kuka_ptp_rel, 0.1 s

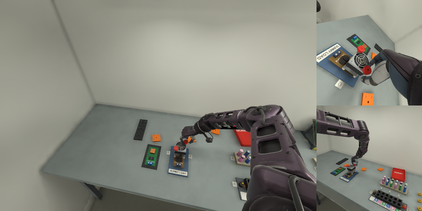R joints 73 61 -123 66 -17 33 80, 459 -358 109, 0 -1 -100, 58 81 -1, 18, tips 12 17 104, 12 59 105, 6 37 55, -8 35 50, -18 34 45. Torso joints 880. Base. Camera 126 -40 759, 69 -30 -66, -41 -91 0

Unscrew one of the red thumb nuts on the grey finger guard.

PTP_REL {A1 4.06, A2 0.57, A3 -5.95, A4 6.25, A5 2.15, A6 -11.95, A7 8.54}
GRIP(19.0)
